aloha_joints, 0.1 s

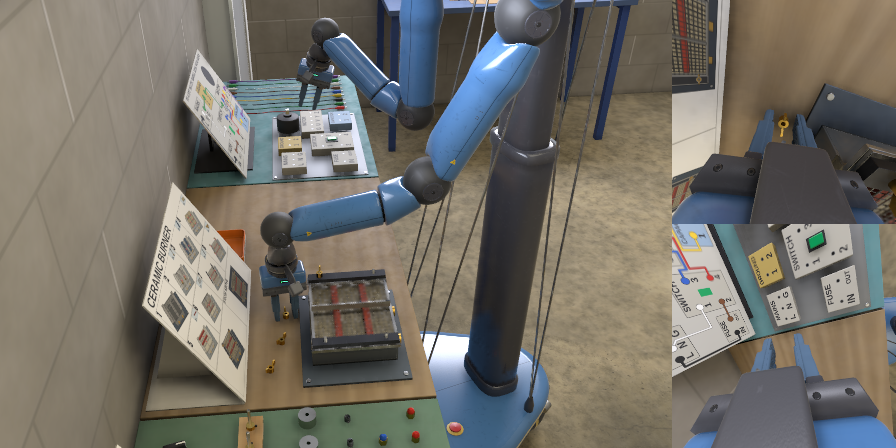R joints 55 -8 134 0 -109 62, 272 -487 1051, 18 -24 -95, -87 41 -27, 29. L joints -13 21 60 0 -81 -86, 541 110 835, 0 0 -100, -99 15 0, 29. Torso joints 804. Base. Camera 825 1230 1841, -29 -78 -56, -93 36 -2
[-0.226, 0.368, 1.049, 0.000, -1.419, -1.495, 0.31, 0.959, -0.132, 2.346, 0.006, -1.910, 1.078, 0.31, 0.804, 0.000, 0.000, 0.000]

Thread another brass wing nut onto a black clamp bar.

[-0.226, 0.368, 1.052, 0.000, -1.422, -1.495, 0.00, 0.959, -0.132, 2.345, 0.006, -1.910, 1.078, 0.31, 0.804, 0.000, 0.000, 0.000]
